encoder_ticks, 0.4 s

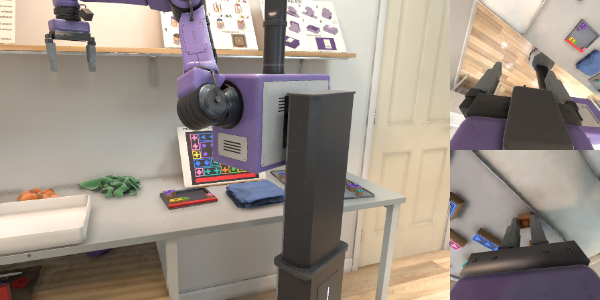R joints 88 71 42 48 110 65 -76, 400 -697 33, 0 0 -100, 39 -92 0, 25. L joints 159 -15 -48 83 63 -114 -6, 442 408 539, 0 0 -100, 0 -100 0, 94. Torso joints 829. Base. Camera -539 753 526, 70 -67 -23, -69 -72 0
3049,2859,2531,2594,3302,2784,1183,25,3857,1872,1499,2995,2768,753,1984,94,829,0,0,2048

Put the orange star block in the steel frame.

3126,2896,2511,2649,3228,2805,1215,18,3857,1872,1499,2996,2768,753,1983,94,829,0,0,2048
